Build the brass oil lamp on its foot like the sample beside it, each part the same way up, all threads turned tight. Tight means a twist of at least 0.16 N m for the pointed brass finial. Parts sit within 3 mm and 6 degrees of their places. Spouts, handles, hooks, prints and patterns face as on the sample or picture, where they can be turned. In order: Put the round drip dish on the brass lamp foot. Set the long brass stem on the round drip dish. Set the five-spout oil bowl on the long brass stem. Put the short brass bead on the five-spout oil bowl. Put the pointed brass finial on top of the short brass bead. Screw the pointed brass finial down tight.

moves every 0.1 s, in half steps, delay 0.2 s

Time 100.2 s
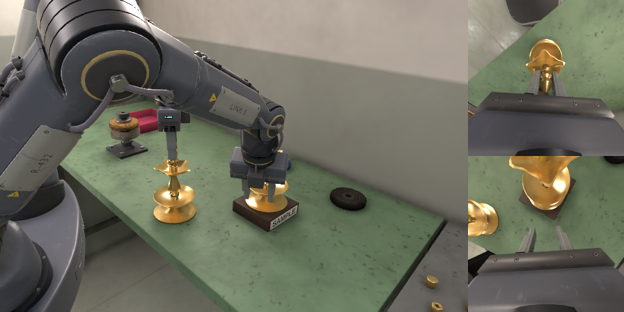C525 R521600405508593537598500478041e472511329 L469588429501600500490500600023e403495454

hold
hold
L498498498500500500522
hold
hold
hold
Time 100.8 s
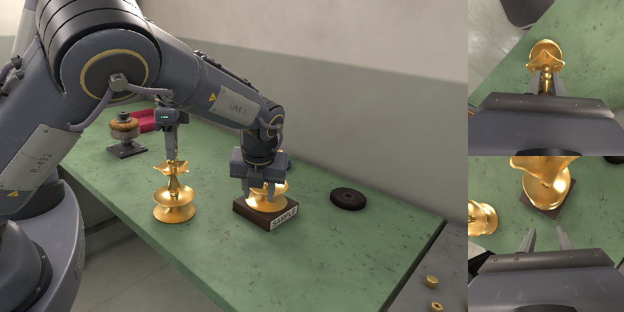C525 R521600405508593537598500478041e472511329 L469588429500600500501500600023e403495455

L498500500
hold
hold
hold
L496472500
L492442500
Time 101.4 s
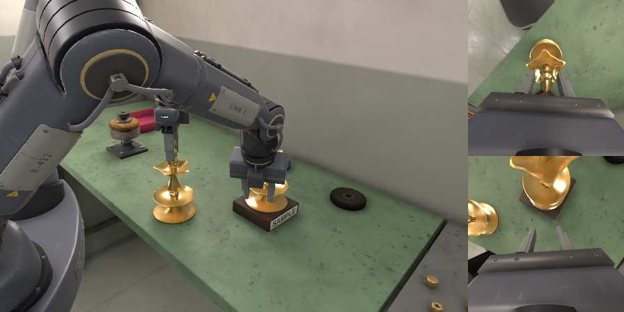C525 R521600405508593537598500478041e472511329 L469588429500600500501500600045e403495455

L482420507
L469414518
L446432537
L428458552
L434480549
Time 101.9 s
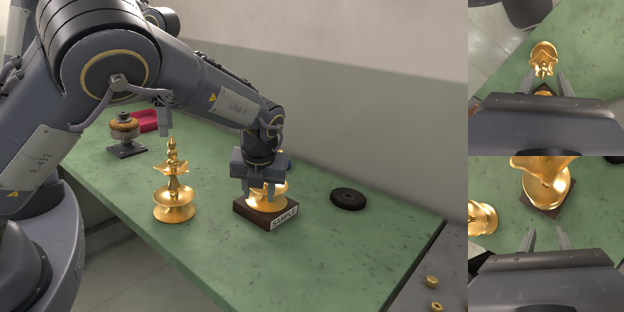C525 R521600405508593537598500478041e472511329 L465571431501600500501500600045e394493455

L455488530
L479494515
L492498504
hold
hold
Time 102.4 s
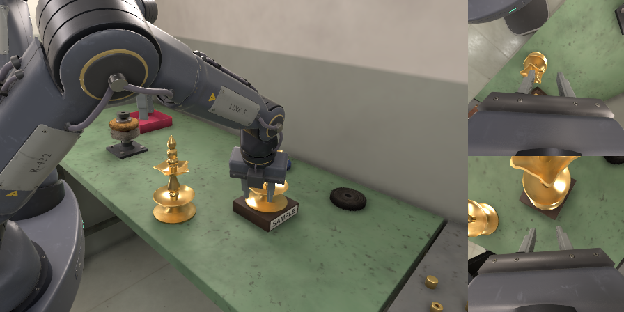C525 R521600405508593537598500478041e472511329 L453566440501600500501500600045e377492457

hold
hold
hold
hold
hold
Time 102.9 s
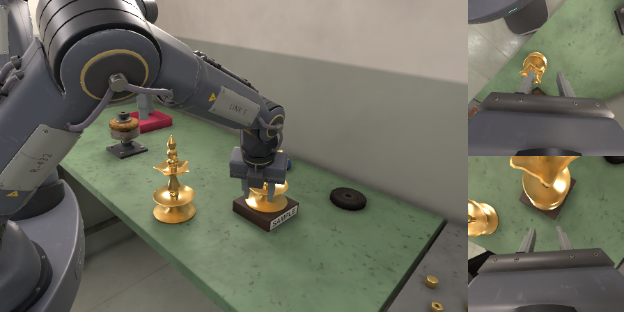C525 R521600405508593537598500478041e472511329 L453566440500600500501500600045e377492457

hold
hold
hold
hold
hold
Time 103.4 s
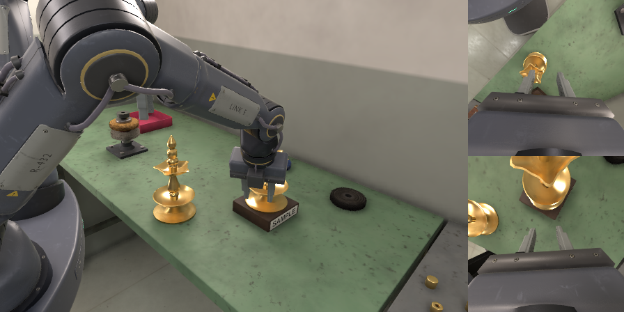C525 R521600405508593537598500478041e472511329 L453566440500600500501500600045e378492457

done
